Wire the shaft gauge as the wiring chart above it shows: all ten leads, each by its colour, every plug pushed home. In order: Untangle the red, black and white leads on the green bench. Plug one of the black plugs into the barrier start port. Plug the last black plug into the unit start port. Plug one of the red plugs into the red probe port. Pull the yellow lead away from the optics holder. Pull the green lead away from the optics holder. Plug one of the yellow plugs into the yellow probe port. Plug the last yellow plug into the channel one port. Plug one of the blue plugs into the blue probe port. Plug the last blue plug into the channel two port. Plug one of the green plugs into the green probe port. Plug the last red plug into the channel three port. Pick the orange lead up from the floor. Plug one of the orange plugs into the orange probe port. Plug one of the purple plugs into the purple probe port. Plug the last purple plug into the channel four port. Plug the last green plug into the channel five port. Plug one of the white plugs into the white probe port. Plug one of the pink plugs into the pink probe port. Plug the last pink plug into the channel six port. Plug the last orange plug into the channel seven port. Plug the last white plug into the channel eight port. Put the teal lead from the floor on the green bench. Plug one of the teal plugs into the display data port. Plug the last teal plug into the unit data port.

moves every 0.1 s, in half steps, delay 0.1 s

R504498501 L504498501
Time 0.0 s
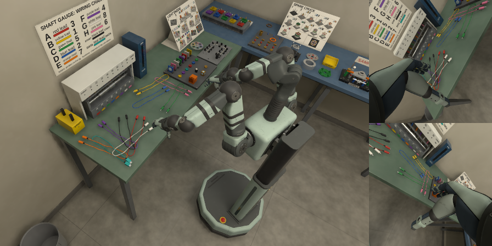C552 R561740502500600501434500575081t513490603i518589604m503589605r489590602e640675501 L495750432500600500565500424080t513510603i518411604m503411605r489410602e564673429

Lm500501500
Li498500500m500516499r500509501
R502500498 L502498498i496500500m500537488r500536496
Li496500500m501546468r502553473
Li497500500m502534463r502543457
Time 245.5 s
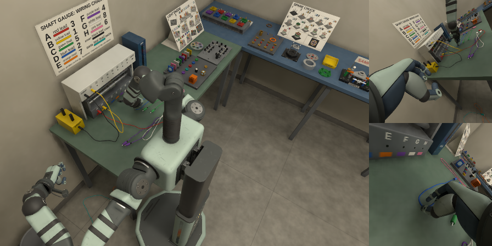C552 R446806517483598505534501594005t512526604i513552605m505537563r492534555e468699472 L394750367518591538522534409013t514479590i514442592m505463562r492466556e437727281

R502512500
R504508501
hold
hold
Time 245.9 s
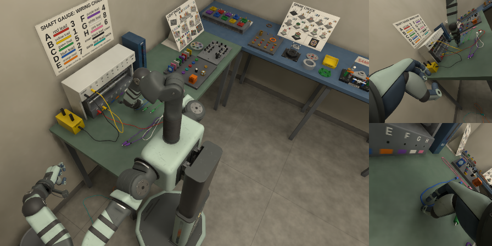C552 R445807517483598506533500594005t512527604i513552605m505537563r492534555e468700473 L394750367518591538522534409013t514479590i514442592m505463562r492466556e437726281

Rt500501500i500499500
Rt500504500i500496500
R502506498
Rt500505500i500496500
R504506501t500505500i500496500
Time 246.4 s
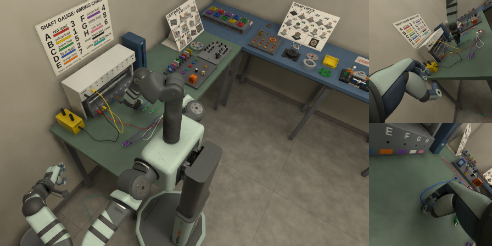C552 R445807517483598505533501594003t512527605i513549605m505537563r492534555e468699473 L394750367518591538522534409013t514479590i514442592m505463562r492466556e437726281

Rt501505500i501496500
Rt501506500i501495500
Rt501508500
Rt501505498i500498499
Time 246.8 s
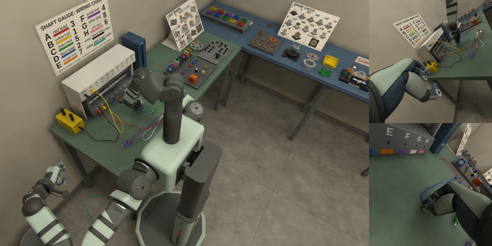C552 R445807516483598505533501594000t512529605i514545606m505537563r492534555e468699473 L394750367518591538522534409013t514479590i514442592m505463562r492466556e437726281

Rt501512496i501492497m500500499r500500499
Rt502517495i502488496m500500497r500500497
R504506503t501518495i502489496
R504504503m500500497
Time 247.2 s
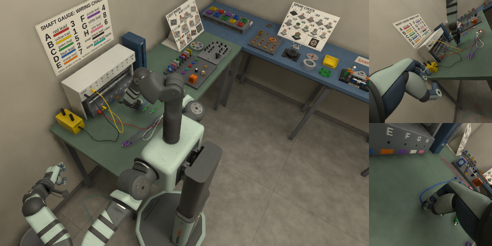C552 R445807517483598505533501594000t512533605i515538604m505537561r492534553e468699473 L394750367518591538522534409013t514479590i514442592m505463562r492466556e437726281

R506498503t502517495i501491496m500500497r500500498
R506492501500500498500r500500498
R504484501t504517495i502490496m500500497r500500498
R500476498r500500498
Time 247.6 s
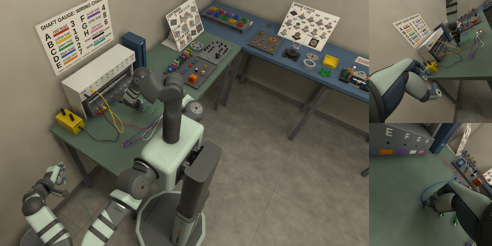C552 R445806517484599505533500594000t508535605i516538604m505537557r492534551e469698472 L394750367518591538522534409013t514479590i514442592m505463562r492466556e437726281

R498472498500498500500m500500498r500500498
R498470500t506516495i502489495m500500498r500501498
R498472500500498500500t505504500i499503501m500500498
R500476500t505501499i499504501m500500501r500501502
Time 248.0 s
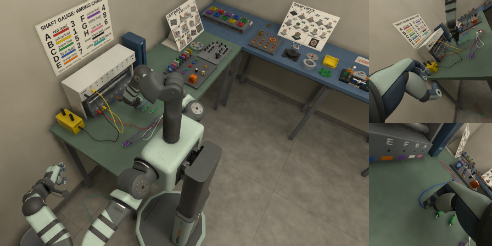C552 R445800517484599505533500595000t507536605i515538604m505537555r492535548e470693471 L394750367518591538522534409013t514479590i514442592m505463562r492466556e437727281

Rt505502499m500500504r500500504
R502494500m500500506r500499505
Rm500500505r500499504
hold
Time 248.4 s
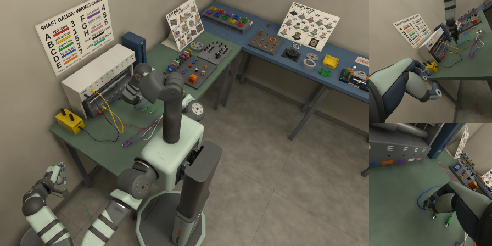C552 R444798516484599505532500595000t509533605i514540605m505537558r492534552e470692471 L394750367518591538522534409013t514479590i514442592m505463562r492466556e437727281

Rm500500502r500500502
hold
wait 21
Rt503502500i499503501
Rt503498500i499507501
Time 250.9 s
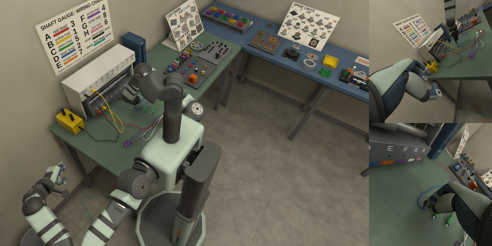C552 R444798516484599505532500595000t509533605i514541605m505537562r492534555e470692471 L394750367518591538522534409013t514479590i514442592m505463562r492466556e437727281

Rt503494500i498511501
Rt502494499i498511500
Ri499508500
hold
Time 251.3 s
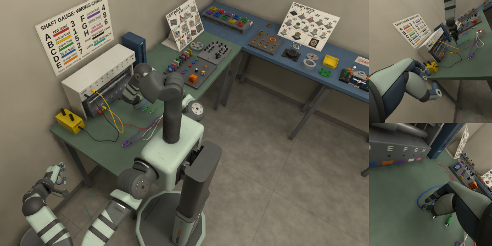C552 R444798516484599505532500595002t512528605i513550606m505537562r492534555e470692471 L394750367518591538522534409013t514479590i514442592m505463562r492466556e437727281

Ri500501499
hold
R504506503498506498500
R503516505497514493500
R503526505496518489500
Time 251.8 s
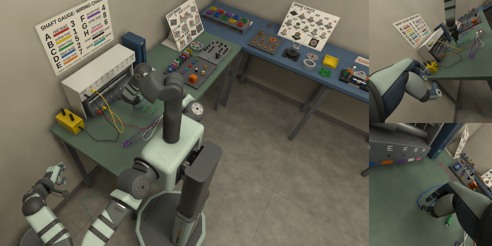C552 R445799517485599505535500594004t512527604i513551605m505537562r492534555e469694471 L394750367518591538522534409013t514479590i514442592m505463562r492466556e437727281

R505530505494520487500
R505530505496516489500
R504526503497508495500
R504520501
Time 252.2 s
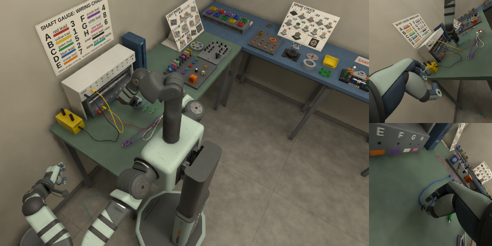C552 R445805518494600503546500589004t512527604i513551605m505537562r492534555e467702471 L393750367518591538522534409013t514479590i514442592m505463562r492466556e437727281

R504514501
R504510501
hold
Ri500502501
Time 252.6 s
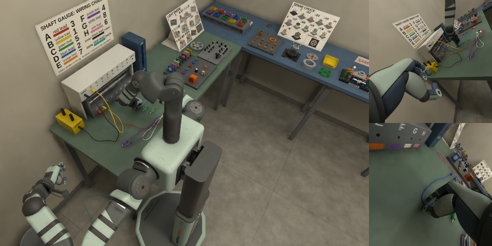C552 R445807518493600503546500589004t512527604i513551605m505537562r492534555e466703471 L394750367518591538522534409013t514479590i514442592m505463562r492466556e437726281

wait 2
Rt500503500i500498500
Rt500504500i500496500
Rt500505500
Rt500505500i500495500
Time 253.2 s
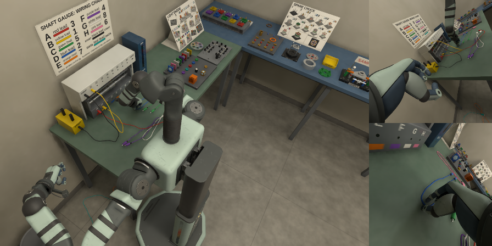C552 R445807518493600504546500589002t512529604i513549605m505537562r492534555e466703471 L394750367518591538522534409013t514479590i514442592m505463562r492466556e437726281

Rt500505500i500495500
Rt500505500i501494500
Rt500505500i501493499
Rt500505500i501492498
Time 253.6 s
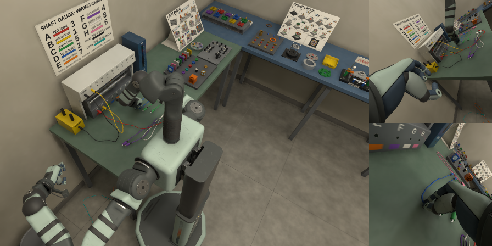C552 R445807518494600504547500588000t512534605i513546606m505537562r492534555e466703471 L394750367518591538522534409013t514479590i514442592m505463562r492466556e437726281

Rt500506500
Rt501506498i502491497
Rt502512495i503484494m500500498r500500498
Rt502520492i504478490m500500497
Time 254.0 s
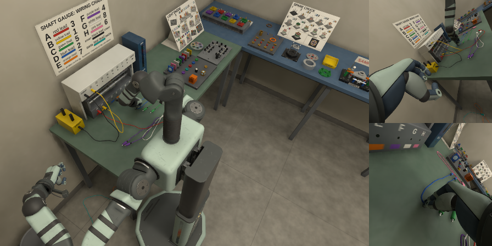C552 R445807518493600503546500589000t512536605i514544606m505537562r492534555e466703471 L394750367518591538522534409013t514479590i514442592m505463562r492466556e437726281

Rr500500497
Rm500500497
Rr500500498
Rt502517493i503483492m500500497r500500498
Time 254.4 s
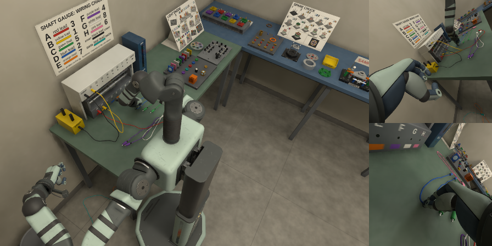C552 R445807518493600503546500589000t512536605i514542605m505537558r492534552e466703471 L394750367518591538522534409013t514479590i514442592m505463562r492466556e437726281

Rt502515494i503485493r500500498
Rt502514495i503486494m500500498r500500498
Rt502512496i503487495m500500498r500500498
Rm500500498r500501498
R502506498t501511496i502488495m500500498
Rm500501498r500501499
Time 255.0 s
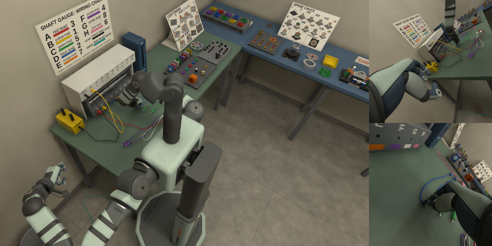C552 R445807518493600503546500589000t512536605i514543605m505537554r492535548e466703471 L394750367518591538522534409013t514479590i514442592m505463562r492466556e437726281

R502504498i502489496
R502502498t501510497r500501499
R504500499
R504498499m500500501
R502496498
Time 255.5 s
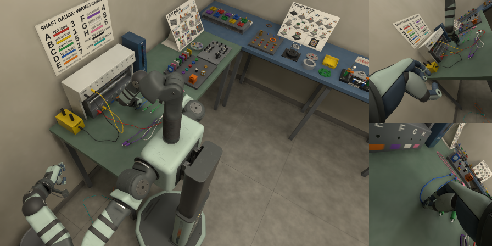C552 R445807518494600503546500589000t511535605i514542605m505538553r492536547e467702471 L394750367518591538522534409013t514479590i514442592m505463562r492466556e437726281

R502492498r500500501
R502490500
R504486501
R504484501
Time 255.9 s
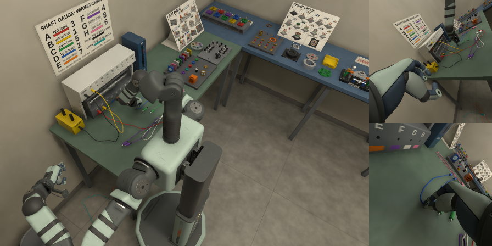C552 R445805518494600503546500589000t510535605i514541605m505538554r492536548e467701471 L394750367518591538522534409013t514479590i514442592m505463562r492466556e437727281

R502484500
R502484500t503502499i500501500m500499503r500499502
R502486500m500499505r500498504
Rt502503499m500499506r500498505
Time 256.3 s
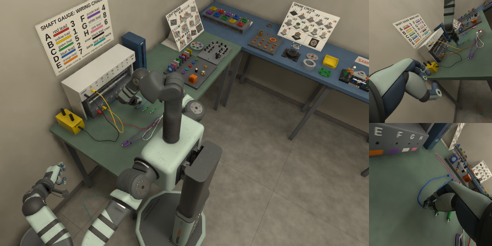C552 R445802518494600503546500589000t511534606i514542605m505537555r492535549e467698471 L394750367518591538522534409013t514479590i514442592m505463562r492466556e437727281

R504498501m500500505r500499504
Rr500500503
Rm500500502r500500502
hold
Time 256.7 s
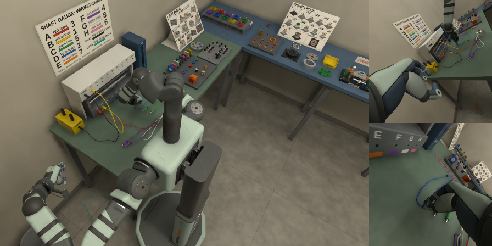C552 R445801518494600503546500589000t511533606i515542605m505537561r492534554e468698471 L394750367518591538522534409013t514479590i514442592m505463562r492466556e437727281

Rr500500501
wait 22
Ri500499500
Rt502505499
Rt502506498i500497499
Rt502507498i501495499m500500499r500500499
Ri501495498
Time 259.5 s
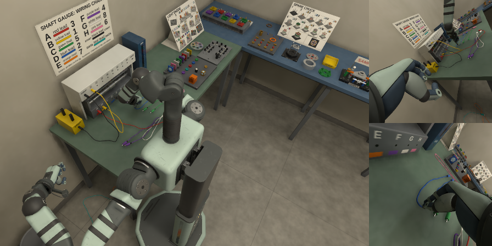C552 R445801518494600503546500589000t511535605i514543605m505537562r492534555e468698471 L394750367518591538522534409013t514479590i514442592m505463562r492466556e437727281

Rm500500498r500500498
Rt501503499i499500500m500500499r500500499
Rm500500501r500500501
hold
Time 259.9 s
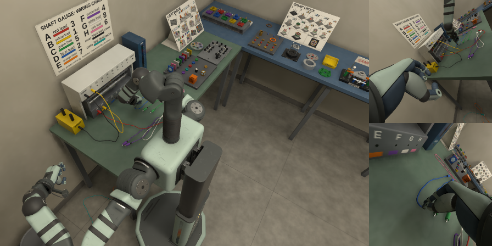C552 R445801518494600503546500589000t511533605i514542605m505537560r492534554e468698471 L394750367518591538522534409013t514479590i514442592m505463562r492466556e437727281

Rt502508498i501494498m500500501r500500501
Rt502508498m500500499r500500498
Rm500500498
Rt502506498i501495498
hold
Rt502507498
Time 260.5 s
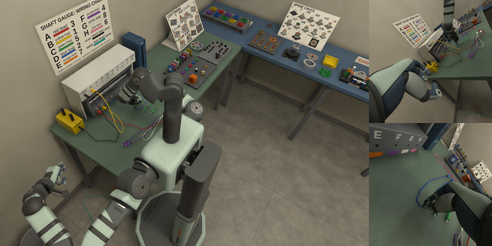C552 R445801518494600503546500589000t511535605i514543605m505537560r492534553e468698471 L394750367518591538522534409013t514479590i514442592m505463562r492466556e437727281

Rt502510497i501492497m500500499r500501499
R506498501500502500500t502509497m500500498r500501498
R516496499502508500500t502503498i501498499m500500499r500500499
R531492498502516502500t502492500i499508501m500500502r500499502
R547488497501524504500t502486500i499514500m500500504r500499504
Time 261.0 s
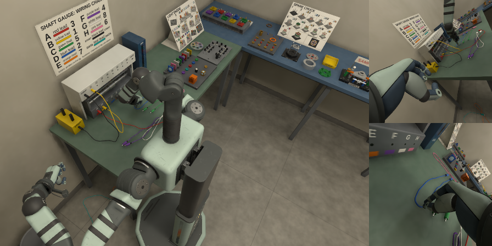C552 R447801518494600504549500587000t511535605i514544605m505537558r492534552e468698471 L394750367518591538522534409013t514479590i514442592m505463562r492466556e437727281

R560484497503532505500
R565482499505536505500t500492500e516478511
R564482496505536505500
R564482496505536505500
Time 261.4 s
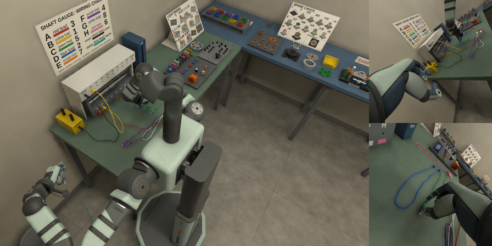C552 R460798517491599509570500571012t513522605i513557605m505537562r492534555e472692475 L394750367518591538522534409013t514479590i514442592m505463562r492466556e437727281

R564482496506534503500
R566484497504536503500
R565484499504536503500
R566484497506534503500
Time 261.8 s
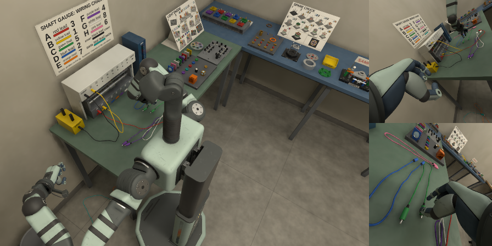C552 R471795517491599513584500554013t513521605i513557605m505537562r492534555e476689478 L394750367518591538522534409013t514479590i514442592m505463562r492466556e437727281

R562484498506532503500
R549486497504528501500
R537490499504520501500
R521496498502510500500
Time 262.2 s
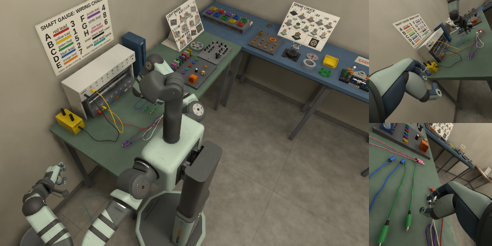C552 R483791517493598519594500533013t513521605i513557605m505537562r492534555e483685483 L394750367518591538522534409013t514479590i514442592m505463562r492466556e437727281

R508498500
hold
R502500500500500500500
R502500500 B500499501
B499495509
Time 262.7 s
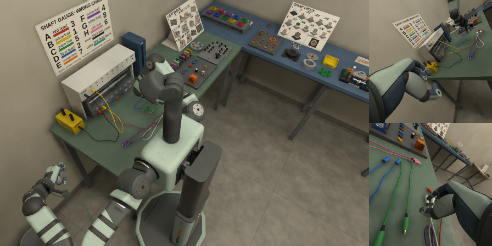C552 R484791516493598520595500532013t513521605i513557605m505537562r492534555e483685483 L394750367518591538522534409013t514479590i514442592m505463562r492466556e437726281

B496486522
B494476538
B493467551
B492460562
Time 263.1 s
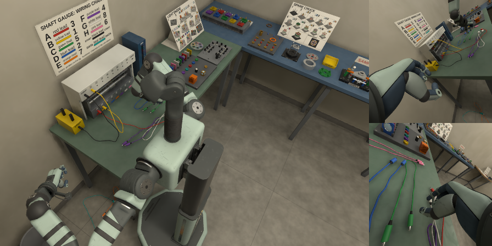C552 R478791518492598519592500539013t513521605i513557605m505537562r492534555e480685486 L399751362515591540529534411013t514479590i514442592m505463562r492466556e453727280

B490456570
B490453575
B491452576
B491453574
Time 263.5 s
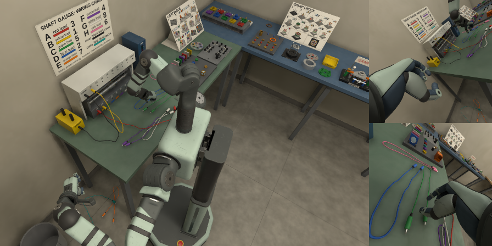C552 R466791522488598517584500555013t513521605i513557605m505537562r492534555e473685489 L416750355507591541544534417013t514479590i514442592m505463562r492466556e479726282

B491457568
B492462559
B493470548
B495478535
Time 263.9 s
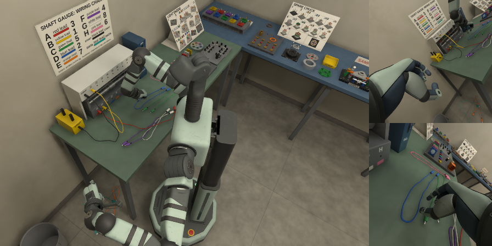C552 R451791523485598514571500570013t513521605i513557605m505537562r492534555e465685492 L435750350499591542560534427013t514479590i514442592m505463562r492466556e511726290

B497488519
hold
hold
hold
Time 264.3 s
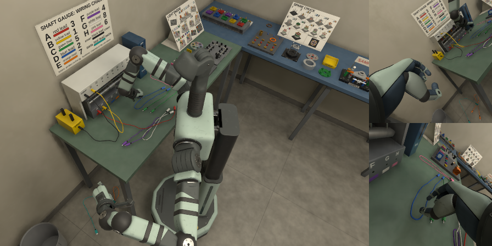C552 R446792523484598513567500575013t513521605i513557605m505537562r492534555e461685493 L441750349496591542564534432013t514479590i514442592m505463562r492466556e521726294

hold
hold
hold
hold
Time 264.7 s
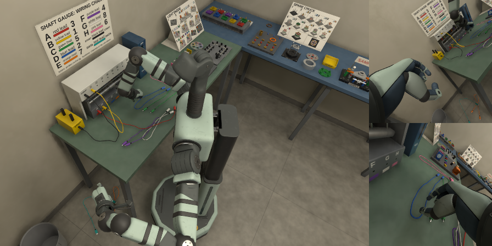C552 R446791523484598514567500575013t513521605i513557605m505537562r492534555e462685493 L441750348496591542564534432013t514479590i514442592m505463562r492466556e521727294

hold
hold
R521500506502508502500
R542502514502518502500
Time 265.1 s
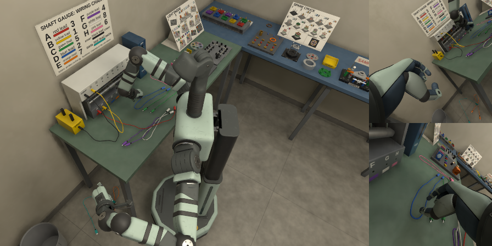C552 R446791523484598514567500575013t513521605i513557605m505537562r492534555e462685493 L441750348496591542564534432013t514479590i514442592m505463562r492466556e521727294

R565504521504528503500
R581506526506536503500
R588506527505538505500
R590504528505540505500
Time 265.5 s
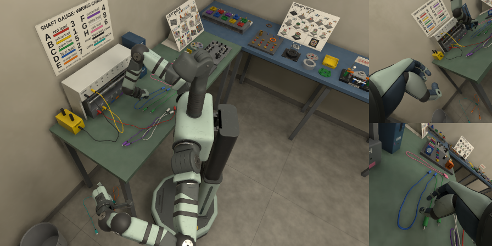C552 R457792526485597519579500561013t513521605i513557605m505537562r492534555e464685499 L441750348496591542564534432013t514479590i514442592m505463562r492466556e521727294

R590504528507540503500
R588506527508540502500
R588506527508540502500
R590506528508540502500
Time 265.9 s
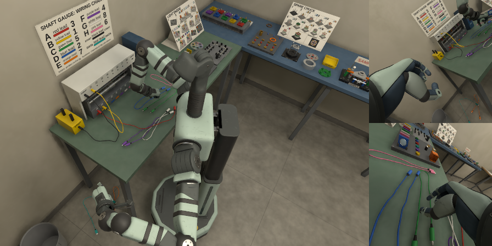C552 R478794533490595528594500533013t513521605i513557605m505537562r492534555e471686513 L441750348496591542564534432013t514479590i514442592m505463562r492466556e521726294

R590506528508540502500
R586506527506540501500
R568504530508540500500
R545504531508540500500
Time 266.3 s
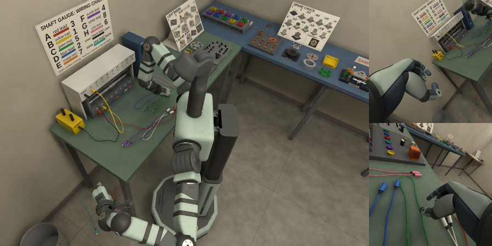C552 R496795539498594534600500505013t513521605i513557605m505537562r492534555e478687523 L441750348496591542564534432013t514479590i514442592m505463562r492466556e521726294

R512504535508540500500
R485502536506540499500
R468500539507540497500
R462502539507540497500
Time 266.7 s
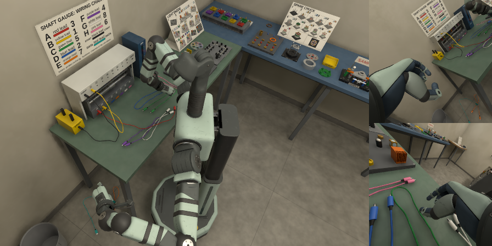C552 R498796546508592538598500480013t513521605i513557605m505537562r492534555e480689526 L441750348496591542564534432013t514479590i514442592m505463562r492466556e521726294

R462502539509540498500
R464502540509540498500
R464502540507540497500
R462502539507540495500
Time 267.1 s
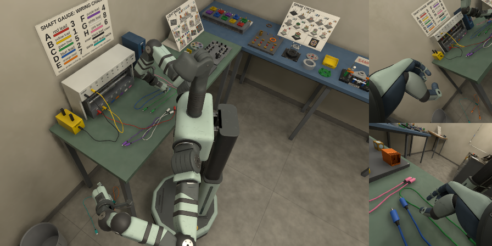C552 R490796554521590539588500452013t513521605i513557605m505537562r492534555e477696526 L441750348496591542564534432013t514479590i514442592m505463562r492466556e521726294

R462500539505540495500
R464502540505538495500
R472510539505534497500
R481518535505528497500
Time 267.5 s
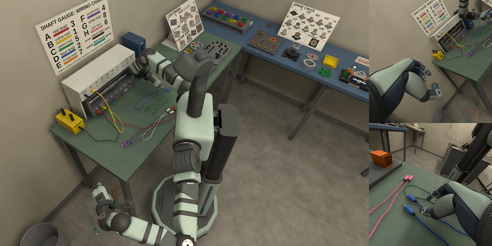C552 R481796563537587533568499427013t513521605i513557605m505537562r492534555e469714522 L441750348496591542564534432013t514479590i514442592m505463562r492466556e521726294

R495524527502518498500
R507526518502508500500
R510516510
R506506503
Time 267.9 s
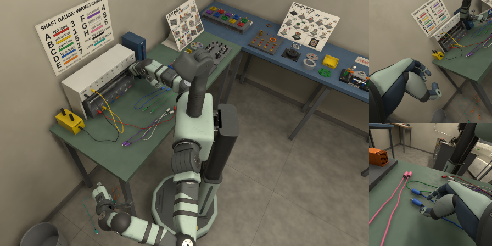C552 R480801568541586530559500419013t513521605i513557605m505537562r492534555e470725522 L441750348496591542564534432013t514479590i514442592m505463562r492466556e521727294

R500500498500500500500
hold
hold
hold
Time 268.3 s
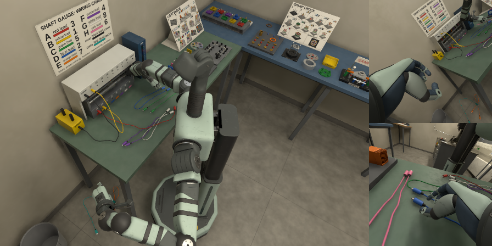C552 R480802568541586530559500419013t513521605i513557605m505537562r492534555e470725522 L441750348496591542564534432013t514479590i514442592m505463562r492466556e521726294

R504498501
hold
R504498499
hold
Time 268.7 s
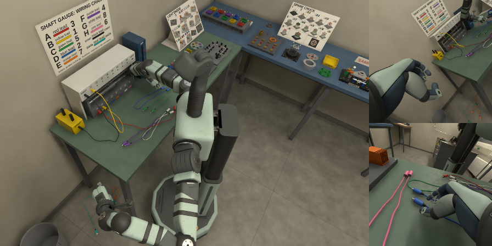C552 R481801568541586530559500419013t513521605i513557605m505537562r492534555e470725522 L441750348496591542564534432013t514479590i514442592m505463562r492466556e521726294

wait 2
Rt500499500i499502500
Rt500492501i499510501
Rt500481501i499521501
Rt500474499i500527499
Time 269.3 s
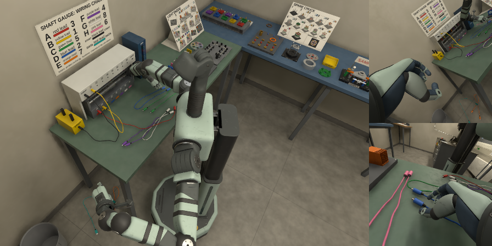C552 R481801568541586530559500419020t513517605i512563606m505537562r492534555e470725522 L441750348496591542564534432013t514479590i514442592m505463562r492466556e521726294

Rt500476497i501521497
hold
hold
hold
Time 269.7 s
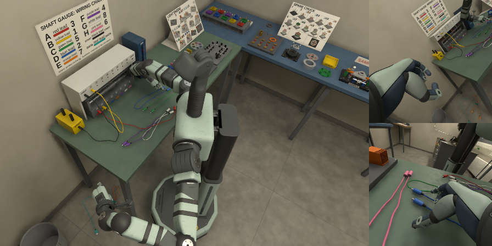C552 R481801568541586530559500419057t512491603i513585605m505537562r492534555e470725522 L441750348496591542564534432013t514479590i514442592m505463562r492466556e521726294

Rt500499500
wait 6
Rt500508501i499497500
Rt500511498i499493497
Rt500514492i500491492
Rt500512488i500492489
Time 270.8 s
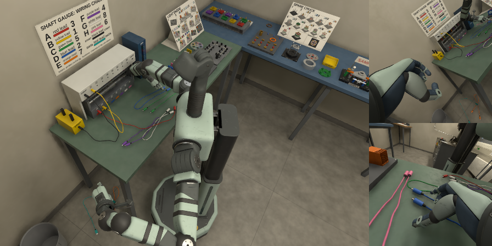C552 R481801568541586530559500419050t513496604i512581606m505537562r492534555e470725522 L441750348496591542564534432013t514479590i514442592m505463562r492466556e521726294

Rt500510489i500493488
Rt501510494i501492493
Rt501510497i501491496
Rt501507499i501490499
